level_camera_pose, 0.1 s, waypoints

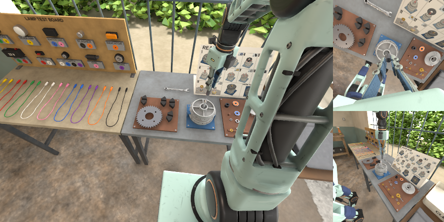R 205 468 474, 0 100 1, 83 -1 56, 17. Base. Camera 710, 0 82 57, 100 0 0
R551617369500600501583499556017 B500500500

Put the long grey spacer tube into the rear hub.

R550618366500600500582500557014
